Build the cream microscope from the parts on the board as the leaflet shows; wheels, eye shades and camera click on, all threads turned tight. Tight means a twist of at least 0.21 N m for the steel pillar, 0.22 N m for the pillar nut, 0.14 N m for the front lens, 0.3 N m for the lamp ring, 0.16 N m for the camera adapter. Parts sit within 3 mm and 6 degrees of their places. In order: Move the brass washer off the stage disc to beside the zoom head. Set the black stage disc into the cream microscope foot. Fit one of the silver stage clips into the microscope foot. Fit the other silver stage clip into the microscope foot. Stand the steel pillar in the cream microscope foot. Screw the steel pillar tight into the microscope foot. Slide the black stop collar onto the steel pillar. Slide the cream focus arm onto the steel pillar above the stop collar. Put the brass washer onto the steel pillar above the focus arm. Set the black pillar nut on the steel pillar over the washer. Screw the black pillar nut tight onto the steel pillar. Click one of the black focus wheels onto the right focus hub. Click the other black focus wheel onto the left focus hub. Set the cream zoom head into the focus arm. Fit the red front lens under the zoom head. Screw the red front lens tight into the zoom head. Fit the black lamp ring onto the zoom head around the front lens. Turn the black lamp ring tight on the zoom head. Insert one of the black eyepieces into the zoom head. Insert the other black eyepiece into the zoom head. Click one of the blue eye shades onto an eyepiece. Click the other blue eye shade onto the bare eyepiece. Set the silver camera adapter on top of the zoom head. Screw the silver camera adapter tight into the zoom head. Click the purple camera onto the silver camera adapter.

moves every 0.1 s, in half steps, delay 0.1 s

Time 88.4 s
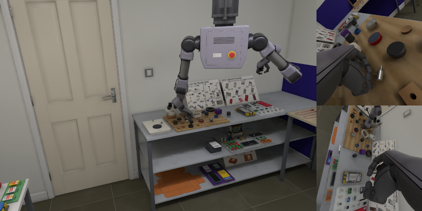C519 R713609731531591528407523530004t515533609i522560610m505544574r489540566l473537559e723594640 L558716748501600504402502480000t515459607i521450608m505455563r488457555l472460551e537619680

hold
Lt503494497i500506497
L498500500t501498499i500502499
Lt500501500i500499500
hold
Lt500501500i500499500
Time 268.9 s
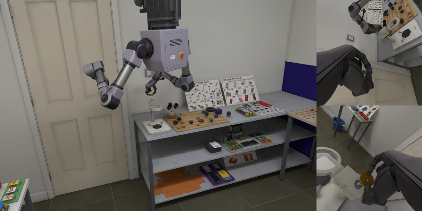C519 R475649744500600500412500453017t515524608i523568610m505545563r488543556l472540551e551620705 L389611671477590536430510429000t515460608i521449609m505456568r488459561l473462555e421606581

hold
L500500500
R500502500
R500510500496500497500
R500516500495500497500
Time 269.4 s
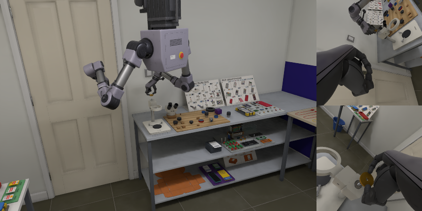C519 R475649744500600500412500453017t515524608i523568610m505545563r488543556l472540551e551620705 L389611671477591536430510429000t515460608i521449609m505456568r488459561l473462555e421606580

R500520502494500499500
R502524502492500498500
R502522502492500498500
R500516502494500499500
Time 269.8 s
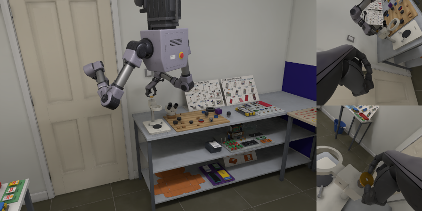C519 R475654744502600494412499453017t515524608i523568610m505545563r488543556l472540551e551620706 L389611671477591535430510429000t515460608i521449609m505456568r488459561l473462555e421606580

hold
R500502500
hold
hold
hold
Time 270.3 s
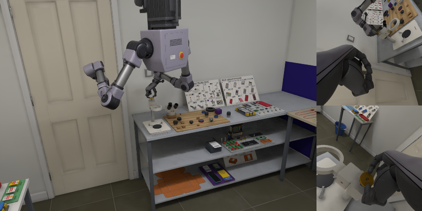C519 R475656744502600492412498453017t515524608i523568610m505545563r488543556l472540551e550620707 L389611671477591535430510429000t515460608i521449609m505456568r488459561l473462555e421606580

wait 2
R500504498
R500506498
R500508500
R500508502
R500508500
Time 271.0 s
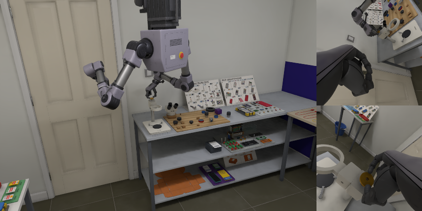C519 R475657744502600492412498453017t515524608i523568610m505545563r488543556l472540551e550620706 L389611671477591535430510429000t515460608i521449609m505456568r488459561l473462555e421606580

R500506500
R500506500
R500508500
R500508500
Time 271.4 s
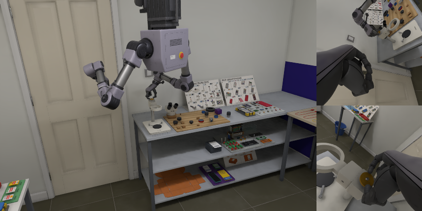C519 R475659744502600492412498453017t515524608i523568610m505545563r488543556l472540551e550620706 L389611671477591535430510429000t515460608i521449609m505456568r488459561l473462555e421606580

R500506500
hold
hold
Rt502505499 L487500491498498502500
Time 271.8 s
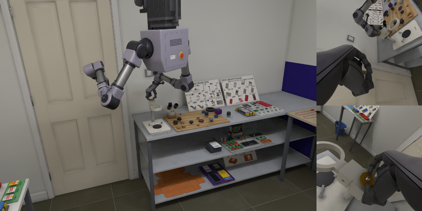C519 R475660744502600492412498453017t515524608i523568610m505545563r488543556l472540551e550620705 L389611671477591535430510429000t515460608i521449609m505456568r488459561l473462555e421606580

Rt501502499i500497499 L471498480491494504500
Rt500499500i500501500 L448494463482490511500
L431494449476486516500
Rt500499500 L420492441472484517500
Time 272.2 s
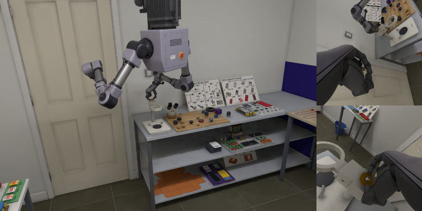C519 R475660744502600492412498453018t515524608i523568610m505545563r488543556l472540551e550620705 L380610665470592525434499425000t515460608i521449609m505456568r488459561l473462555e415601576

R500498498t500497500i500504500m500499503r500499503l500499502 L424494444472484517500
R500486502t500494501i501506500m500499505r500498504l500499504 L441494458479488514500
R500474502t500495500m500500506r500499505l500499504 L465498472486492507500
R499460504m500500506r500499505l500499505 L482498486493496505500
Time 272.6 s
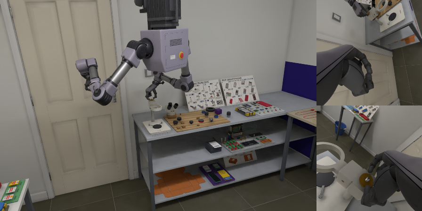C519 R475658744502600492412498453024t515519609i523573610m505544567r488542559l473539554e550620706 L366609653459591506443479421000t515460608i521449609m505456568r488459561l473462555e411596576

R499454504m500500506r500499505l500499504
R499458504r500499504l500499504
R500468502m500500503r500499503
R500482502
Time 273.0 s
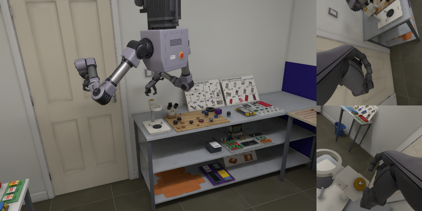C519 R475649745502600493412498453027t515518608i523575610m505544573r489541565l473538559e551619710 L364609652458591504444477421000t515460608i521449609m505456568r488459561l473462555e411596576

hold
hold
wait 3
Rt500499504i500504505m500500504
Rt500491512i501513513m500505523
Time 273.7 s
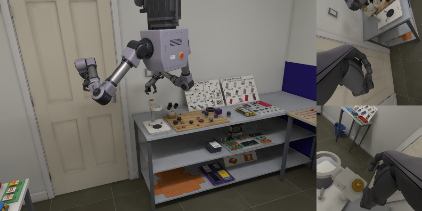C519 R475647745502600492412498453027t515518608i523575610m505544574r489540566l473538559e551619710 L365609652458591504444477421000t515460608i521449609m505456568r488459561l473462555e411597576

Rt500480515i502524515m500528544
Rt500473510i502522509m500552544
Ri502516501m500556527
Rm500538508
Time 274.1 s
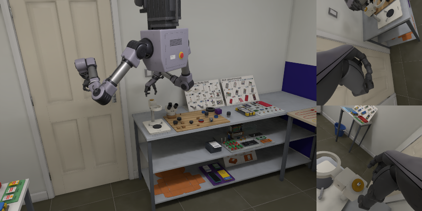C519 R475647745502600492412498453080t515495624i525601625m505579623r489540566l473538559e551619710 L365609652458591504444477421000t515460608i521449609m505456568r488459561l473462555e411597576

Rt500496499m500517500
Rm500506500
hold
R509498498500498500500t500508501i499493501m500496500
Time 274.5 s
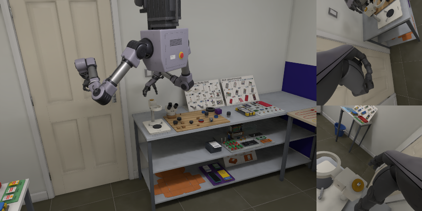C519 R475647745502600492412498453096t515488623i526605624m505606625r489540566l473538559e551619710 L365609652458591504444477421000t515460608i521449609m505456568r488459561l473462555e411597576

R526492493500494500500t500512502i499490501m500492500
R556488487502486500500t500514502i499488501m500489500
R590484479502474500500t500513501i499489500m500489500
R611482475502468500500t500512500i499489500m500489500
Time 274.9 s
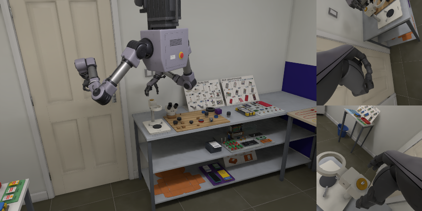C519 R483645743502600494416499446080t515501625i525594625m505597625r489540566l473538559e568613716 L364609652458591504444477421000t515460608i521449609m505456568r488459561l473462555e411596576

R609480475502466498500t500510500i499489500m500489500
R603482474500468498500t500504500i500495500m500489500
R595488476497468495500t500504500i500495500m500495500
R592496478495466493500m500495500
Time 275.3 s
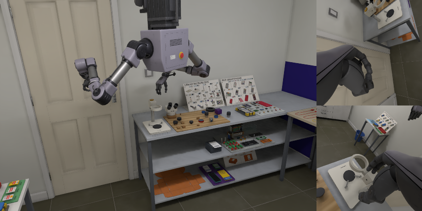C519 R507642738505600497432501427057t515511625i524583625m505583625r489540566l473538559e596582734 L364609652458591504444477421000t515460608i521449609m505456568r488459561l473462555e411596576

R587506475495468495500t500503500m500499500
R590528457490472500500t500499500m500499500
R591550445485476503500t500501500i500499500m500499500
R595566452489476506500i500501500
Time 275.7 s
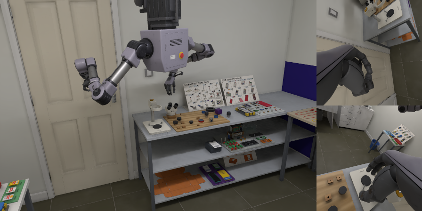C519 R527645730509599493450498413053t515513625i523580625m505581625r489540566l473538559e599553749 L365609652458591504444477421000t515460608i521449609m505456568r488459561l473462555e411596576

R599572473497476505500t500501500i500501500
R602574500507474506500i500501500
R598578512511474506500
R573580513511480504500i500499500
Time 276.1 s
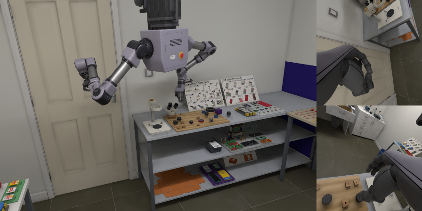C519 R548661726505600494467496406052t515514625i524581625m505580625r489540566l473538559e605556741 L365609652458591504444477421000t515460608i521449609m505456568r488459561l473462555e411596576

R551586502507488504500
R538594495505492505500
R531606496504494503500
R526608493502494500500
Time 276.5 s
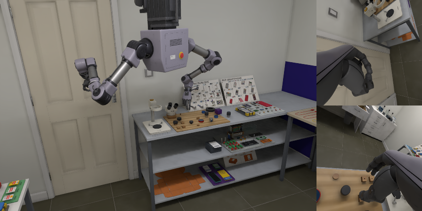C519 R559681727501600499476499403052t515513625i523580625m505580625r489540566l473538559e607582714 L365609652458591504444477421000t515460608i521449609m505456568r488459561l473462555e411597576

R514582493502496500500
R509554498
R502522500
hold
